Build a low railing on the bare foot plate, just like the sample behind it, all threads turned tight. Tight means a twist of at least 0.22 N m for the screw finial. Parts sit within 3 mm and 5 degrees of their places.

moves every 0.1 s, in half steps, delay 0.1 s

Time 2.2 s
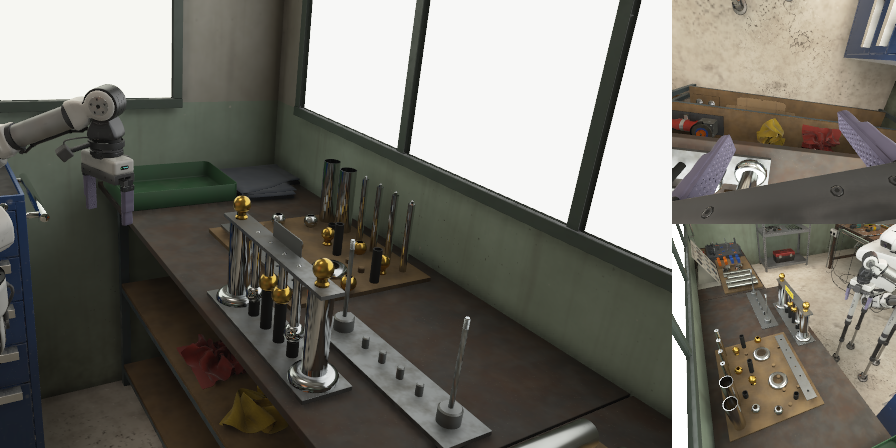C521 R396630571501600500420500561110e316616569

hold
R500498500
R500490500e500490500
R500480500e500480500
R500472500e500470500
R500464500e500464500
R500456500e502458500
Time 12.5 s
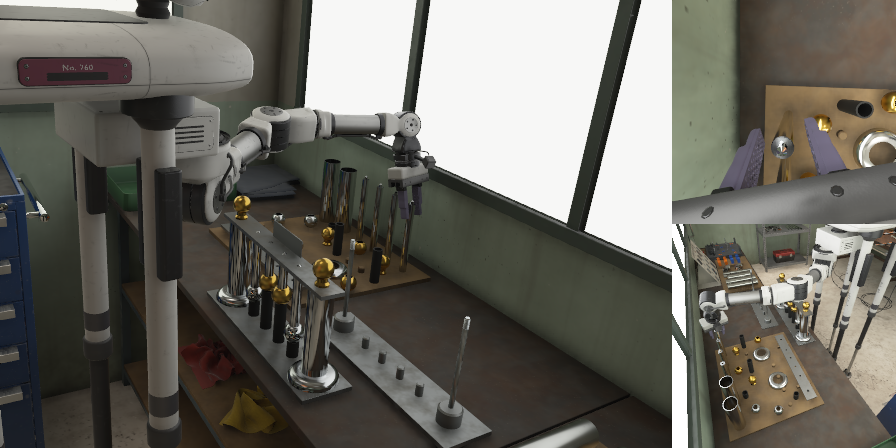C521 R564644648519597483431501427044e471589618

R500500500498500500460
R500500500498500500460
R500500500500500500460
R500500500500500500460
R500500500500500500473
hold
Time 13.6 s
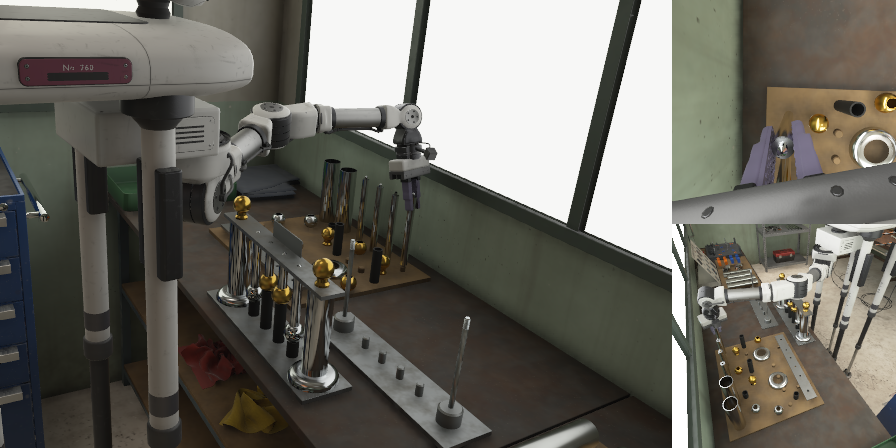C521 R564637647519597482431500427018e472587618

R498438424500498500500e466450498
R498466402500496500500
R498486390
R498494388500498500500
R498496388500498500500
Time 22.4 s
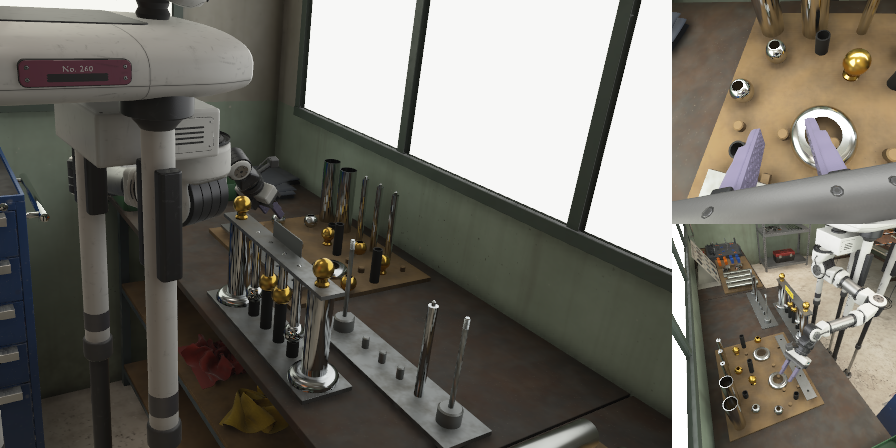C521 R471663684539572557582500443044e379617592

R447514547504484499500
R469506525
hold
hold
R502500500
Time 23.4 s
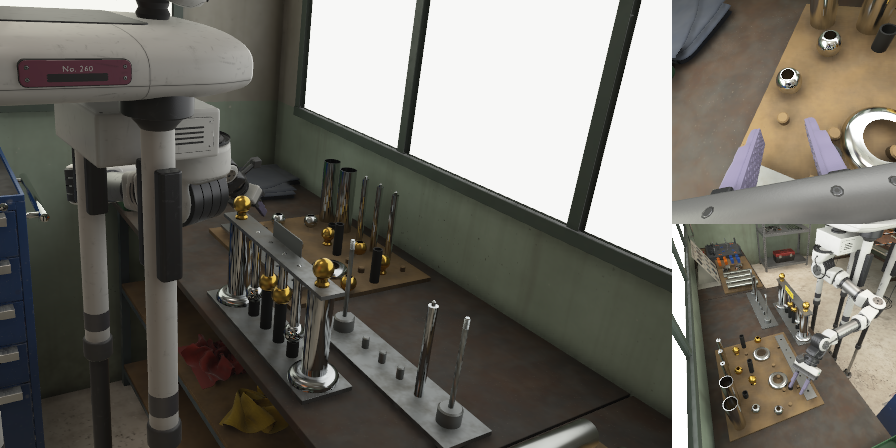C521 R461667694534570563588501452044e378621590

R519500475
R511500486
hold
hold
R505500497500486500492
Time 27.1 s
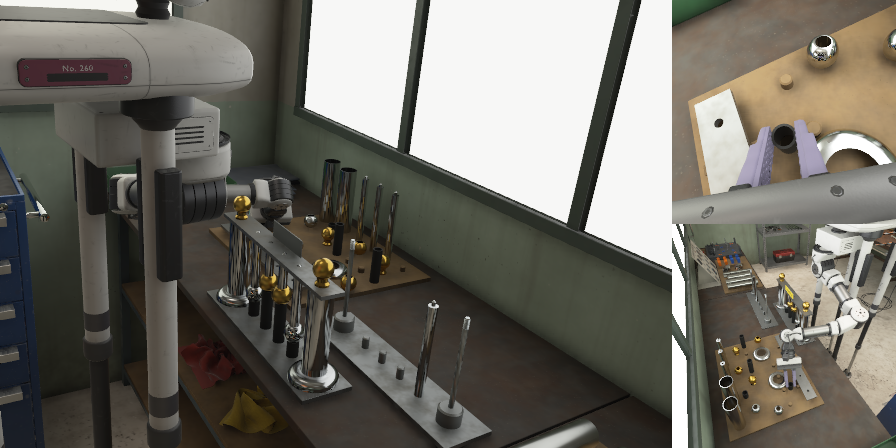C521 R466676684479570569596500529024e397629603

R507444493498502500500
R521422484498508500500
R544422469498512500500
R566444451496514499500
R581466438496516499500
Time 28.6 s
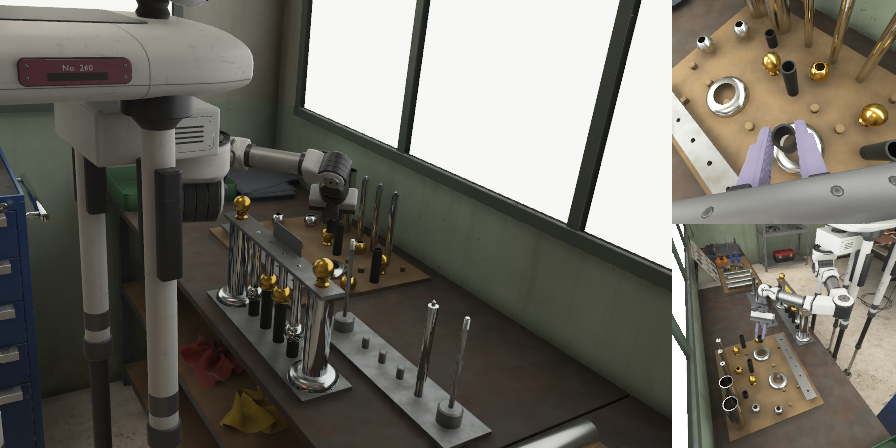C521 R515649639505577564600500492024e421604619

R565480412494516501500e571460513
R563480410494518499500e576444506
R561480410496518501500e579440502
R560480407496516501500e580438498
R556480405496516501500e580454494
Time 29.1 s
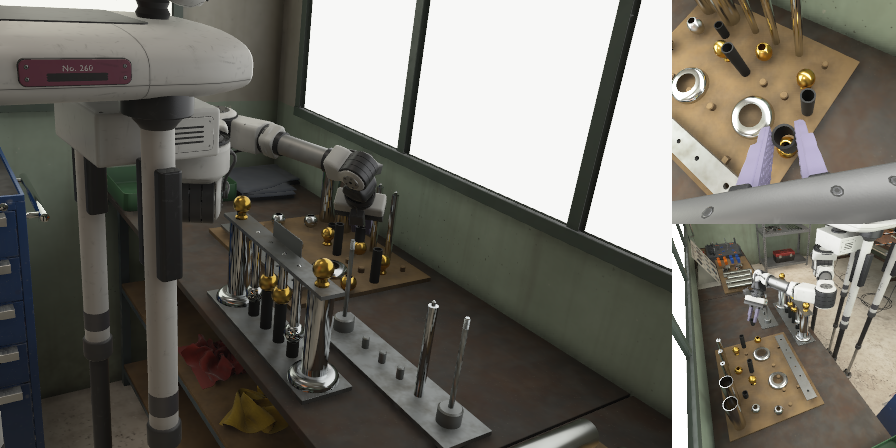C521 R532643614514579559597500477024e441592622

R554480404496516501500e585470489
R551480402496516501500e585454481
R549480401496516501500e584456477
R545480400494518501500e580474474
R545480400494518501500
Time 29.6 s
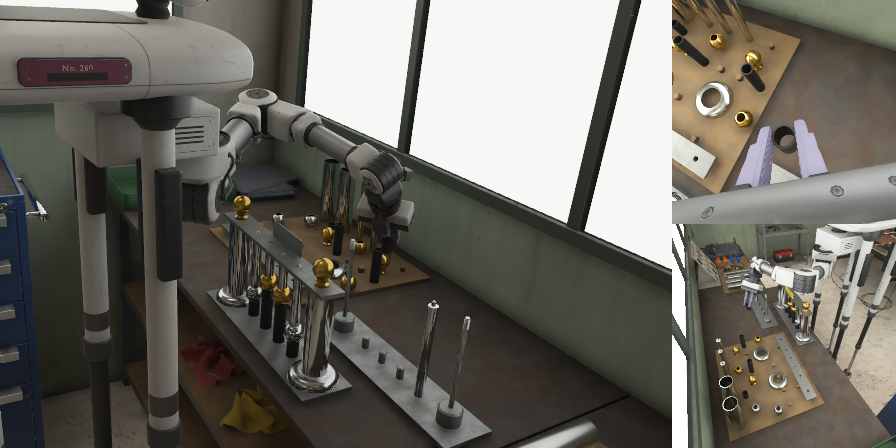C521 R546638588522581554593500463024e464580618

R541480398496516501500
R538480395496516501500
R536480395496516501500
R533480396495518503500
R529480396495518503500
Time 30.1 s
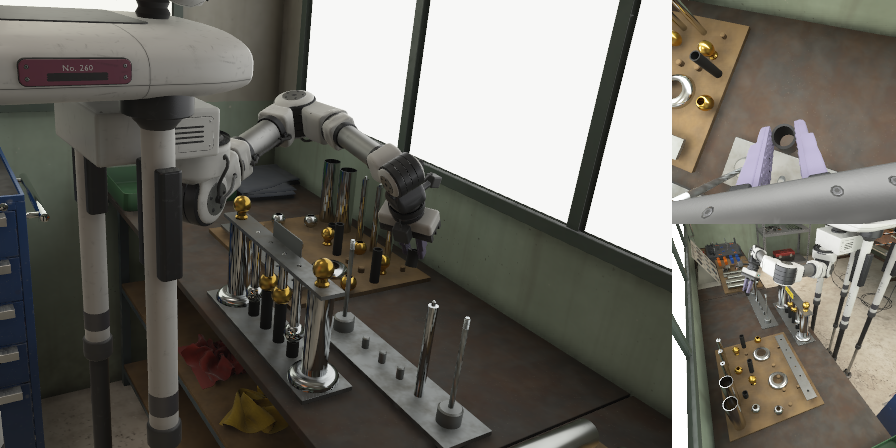C521 R556633560528584546586499449024e486577609

R528480393496516501500
R526480393498516502500
R523480394498516502500
R519480398495516503500
R514482411495514503500
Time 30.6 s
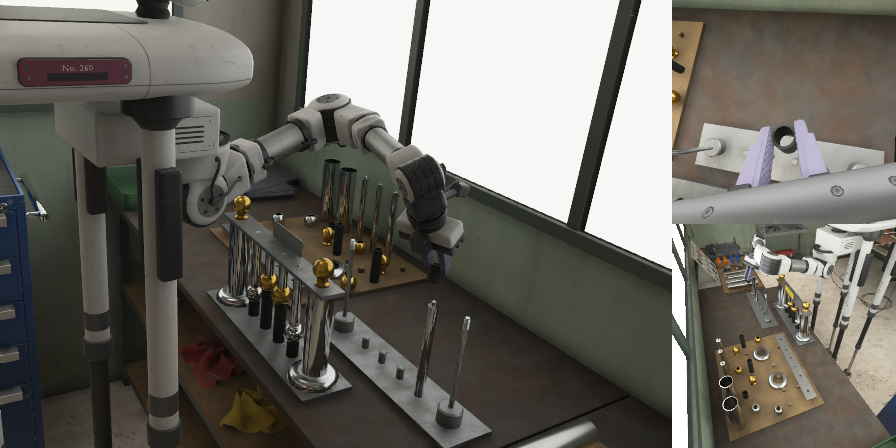C521 R563627532533586539578499437024e506574594

R511486427498512502500
R507492452
R504496478
R501498496498502500500
hold
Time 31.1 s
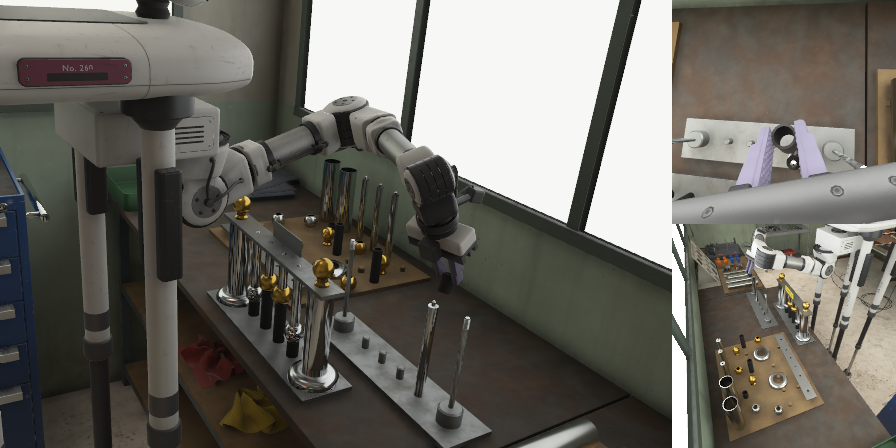C521 R565625518534587536573499432024e514573583

R500500502500500500500
hold
R498502498
R485512483
R473522469e517514483
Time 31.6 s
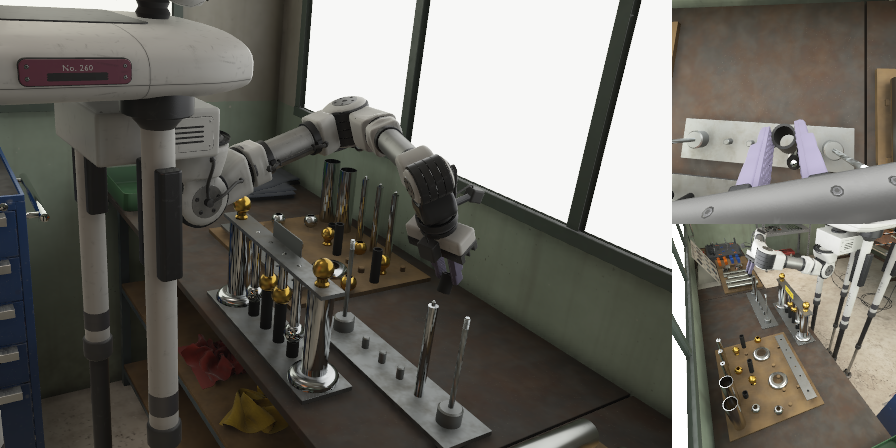C521 R564625518534587535573499432024e514573583

R478522474
R490518488
R495510495e501494496
R493506495500500498500e498480491
R493502493510500490500e498456475
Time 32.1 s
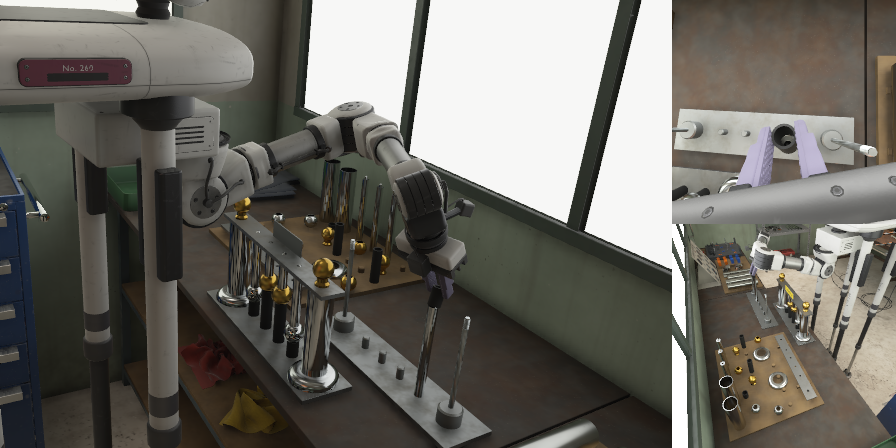C521 R560630513534587535573499432024e517574581

R495502495522500482500
R497504495527500474500
R496506497527500476500
R498504498517500485500
hold
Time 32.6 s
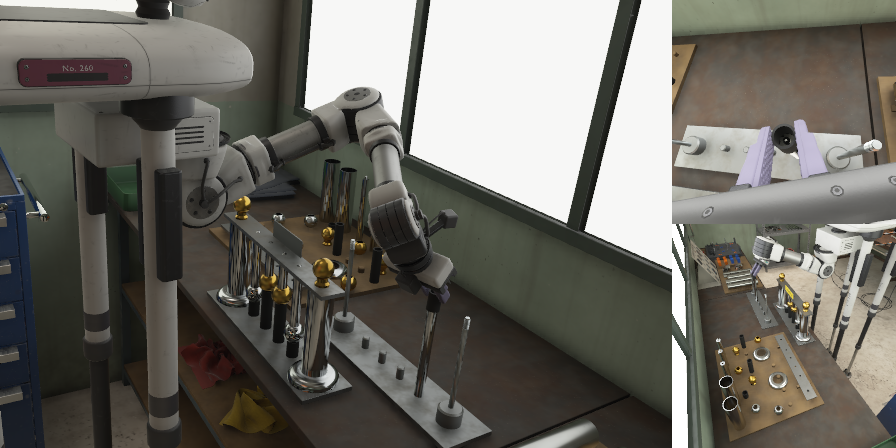C521 R559631512549571551573499431024e519566570

hold
hold
R500540500
R500582500
R500604500
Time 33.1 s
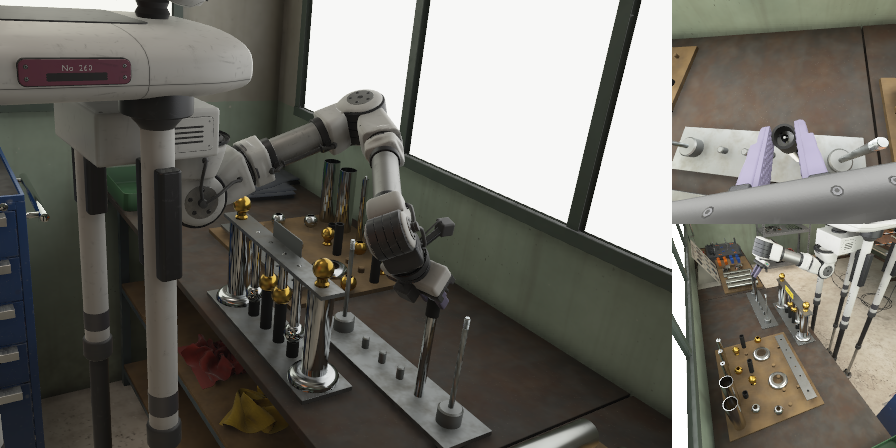C521 R559636512549570552573499432024e521567569

R500606500
R498606500
R498604500
R500596498
R500582500
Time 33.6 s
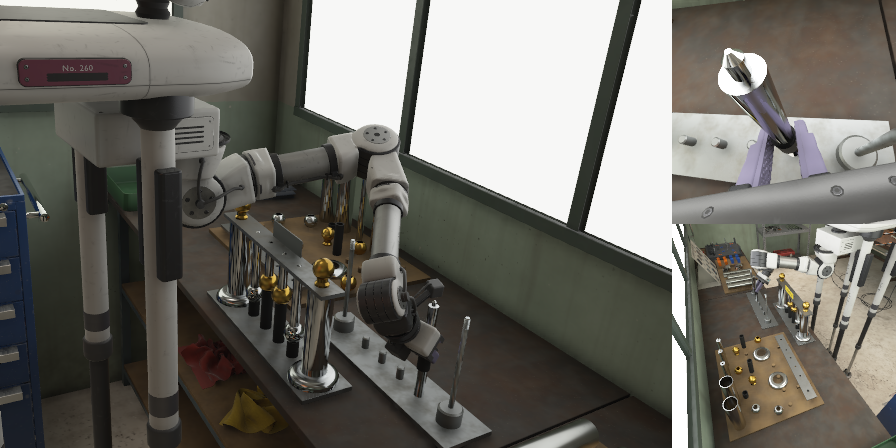C521 R559664512549570552573499432024e528583564

R500564500
R500544500
R500524500
hold
hold
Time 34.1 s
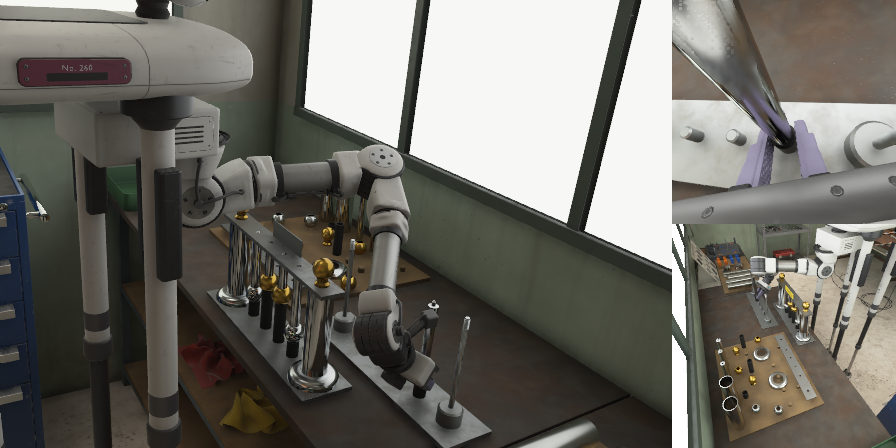C521 R559676512550570552573499431024e530592562

R500504500500500500540
R500504500500500500540
R500504500500500502540
R500504500500500502540
R500500500500500500531
hold
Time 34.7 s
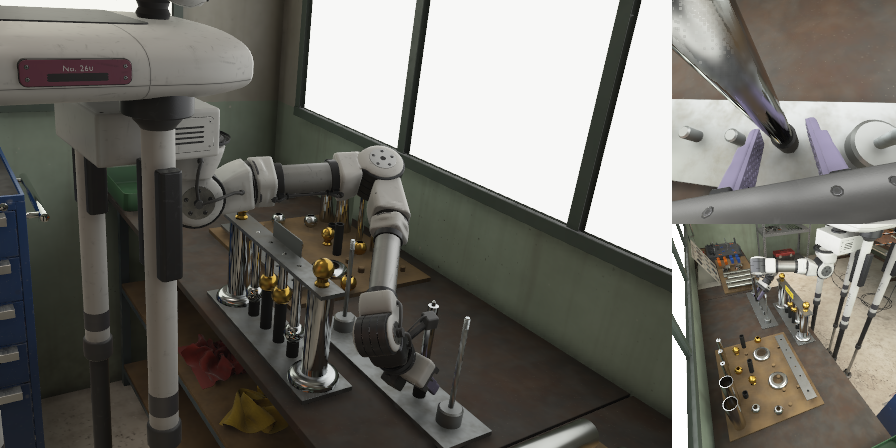C521 R559677512549570552573499431053e530593562

hold
hold
R500480500
R500442500
R500412500
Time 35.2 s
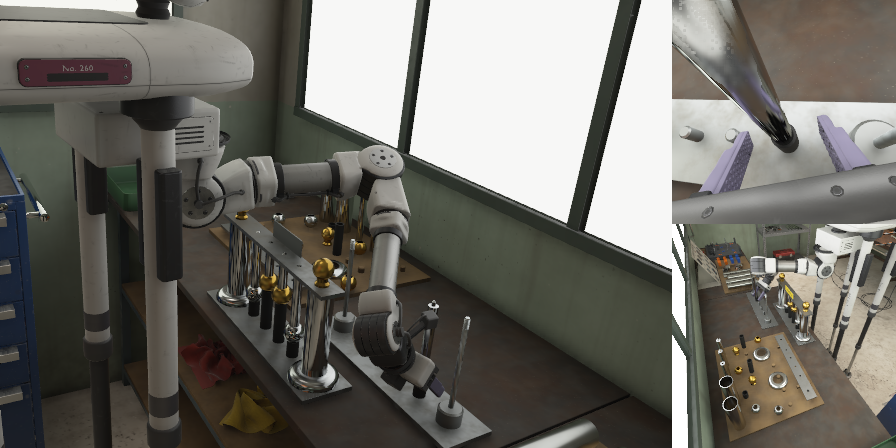C521 R559676512549570552573499431070e530592562

R500396500e481430517
R500392500
R500390500500500500500
R500390502
R502390502
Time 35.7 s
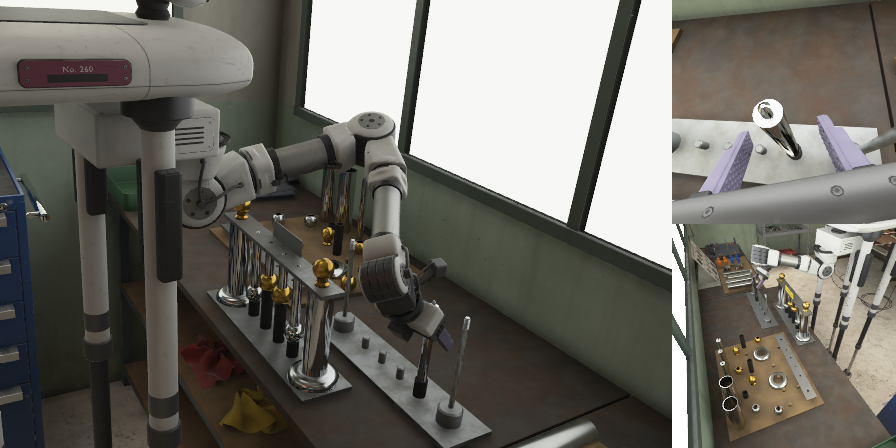C521 R559649512549570551573499431070e525575566

R505398515500502500500
R509408540500504500500
R514432568502506498500
R518464591502508498500
R518490603502508498500e434512596
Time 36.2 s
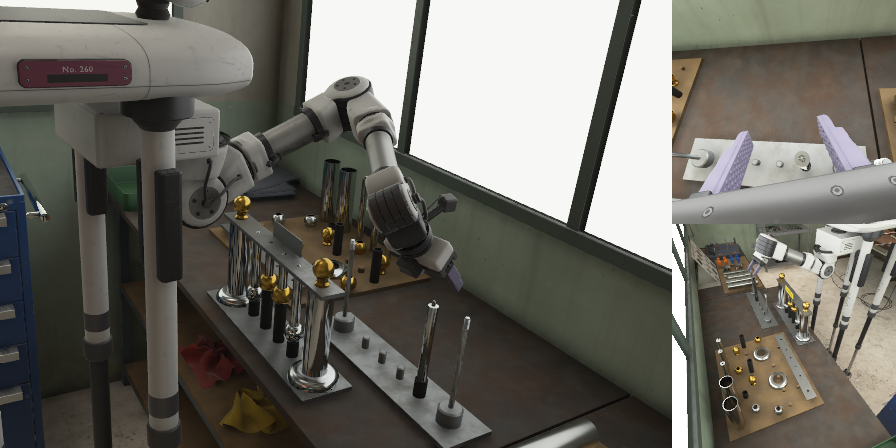C521 R561624519551570550571499429070e513561577

R517500609500506498500e433536600
R515502608500506498500e424532592
R513502608502508500500
R508502609502508500500e411534577
R506502609500508498500e411552573
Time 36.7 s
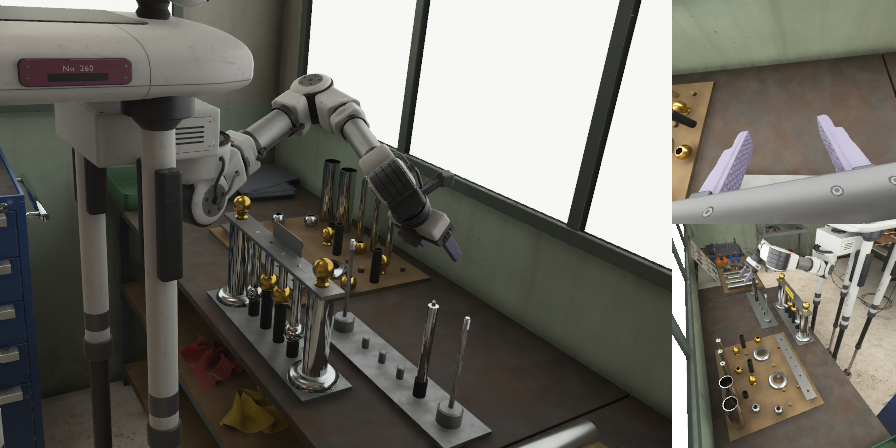C521 R565623548555569547565499424070e493566601

R506502609500508498500e407544562
R504500609502508498500
R501500608502508498500
R499502608500506498500
R496502609500506498500
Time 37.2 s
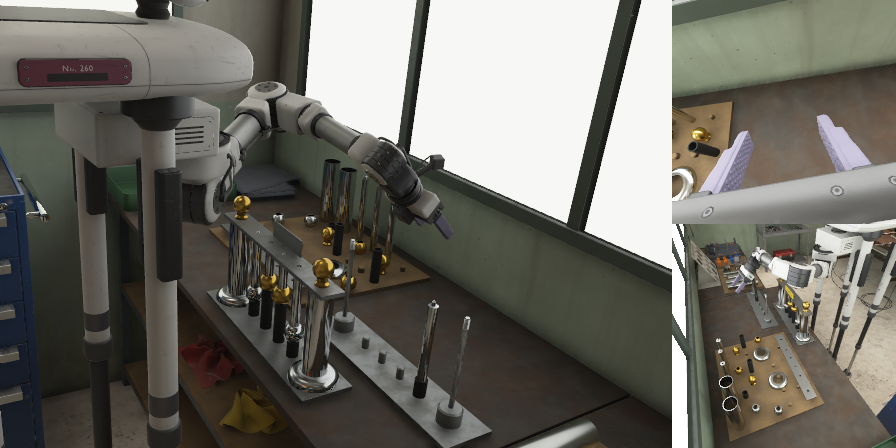C521 R566623577559568544560500420070e468575616

R494502609500508498500
R490502608500508500500
R488502608500508500500e419514508
R486502607500508498500e426514503
R484500607502506498500e433518502
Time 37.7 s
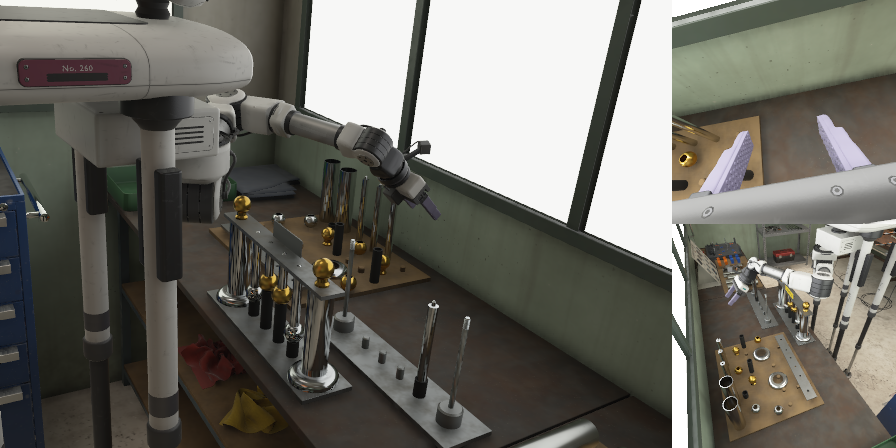C521 R565623606562568540554500416070e445581621

R481500606502506498500e443514498
R479502606500508498500
R477502606500508498500
R475502605500508498500
R473502605500508500500
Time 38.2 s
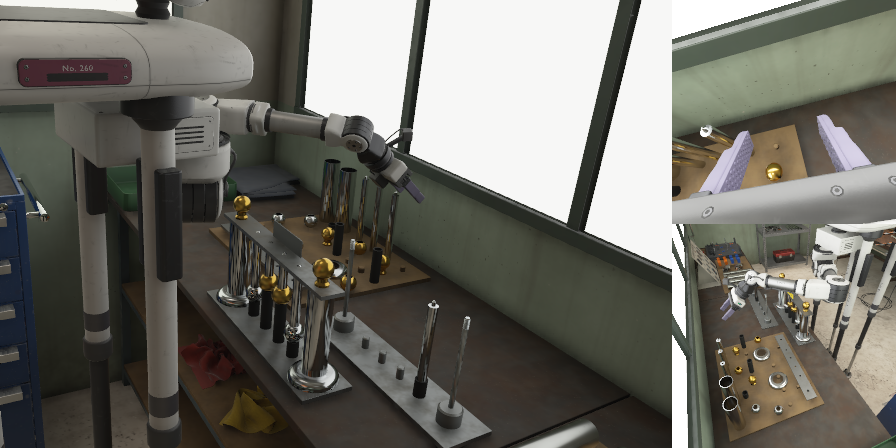C521 R559624635566566536548500412070e430585620

R471502604500506500500
R467500604502506498500
R465502603502508498500
R463502601500508498500
R461502601500508498500
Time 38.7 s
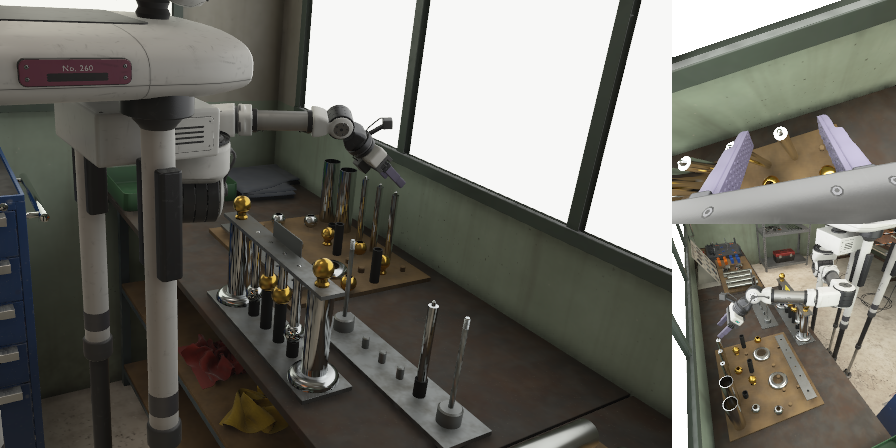C521 R551624663568566532542500409070e423591620

R459500600502508498500
R458502598502508500500
R456502598502508500500
R454504597502508498500
R452510595502506498500
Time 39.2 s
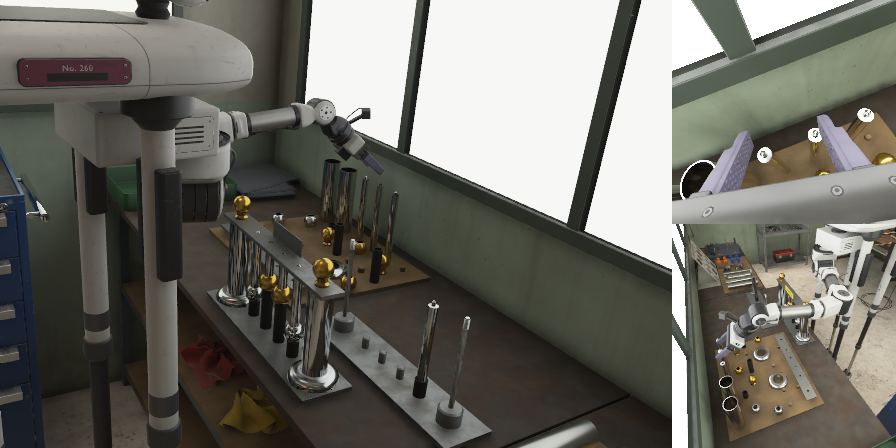C521 R540625689571565527535500406070e425599621

R453520591500506500500
R457526580500506500500
R464526565502504500500
R474518544502502500500
hold
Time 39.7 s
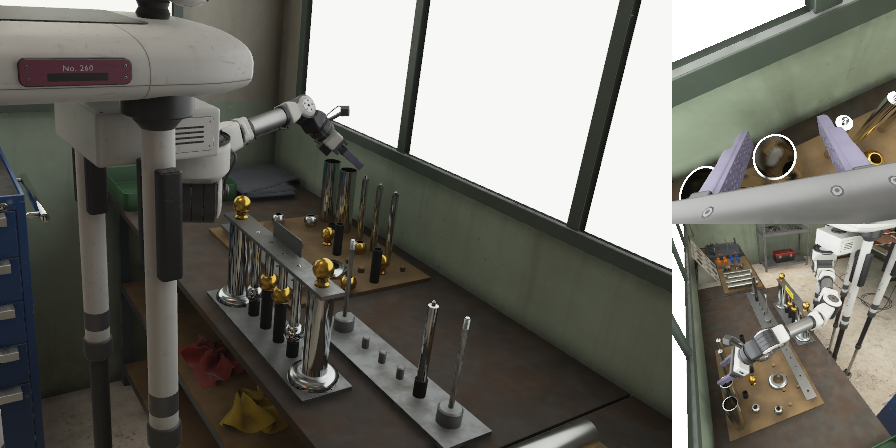C521 R528630711573565523530500405070e436604622

hold
R500500500
hold
hold
R500528500
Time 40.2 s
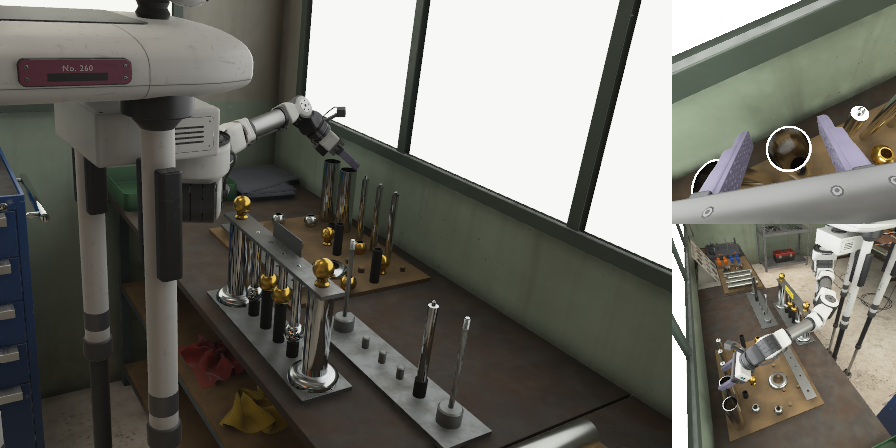C521 R527631714573565523530500404070e438604622

R498556500
R498568502
R500560502
R502546500
R500534498
